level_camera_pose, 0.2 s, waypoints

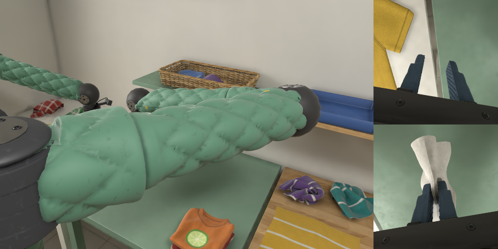R -138 569 874, 4 99 9, 87 1 -49, 10. L -363 616 1045, 7 99 12, 64 5 -77, 34. Base. Camera 1558, 1 46 89, 100 -3 0
R465642468504599509587501451010 L409654511507599512564505423034 B500500500

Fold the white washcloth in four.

R466633470502599510587503451005
